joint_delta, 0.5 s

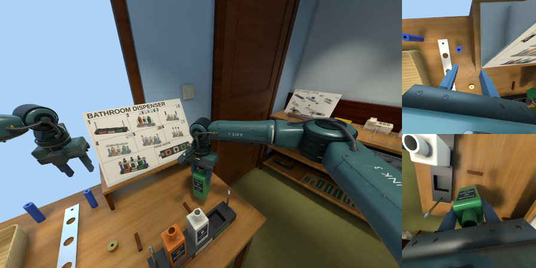R joints 97 18 -100 82 -83 83 -81, 506 -52 158, 1 0 -100, 59 80 0, 52. L joints 109 61 -104 89 -84 84 -139, 519 369 222, 16 -2 -99, 24 -97 6, 50. Torso joints 389. Base. Camera 121 -10 546, 88 -9 -46, -11 -99 0

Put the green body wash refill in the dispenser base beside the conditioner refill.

R504549508596492508329490 L410516457453423330410500 B500500500
